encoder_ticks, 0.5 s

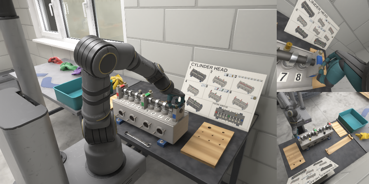R joints -51 -18 -52 135 -60 37 74, 414 -77 974, 0 0 -100, 83 -56 0, 2, tips 13 28 91, 16 49 92, 5 38 53. Torso joints 525. Base. Camera -247 -466 1433, 66 61 -44, 66 -75 -5
1471,1840,1454,3585,1362,2467,2887,2,13,28,91,16,49,92,5,38,53,525,0,0,2048

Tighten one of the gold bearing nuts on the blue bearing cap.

1481,1915,1499,3553,1400,2546,3044,0,19,56,68,22,22,67,5,38,53,525,0,0,2048
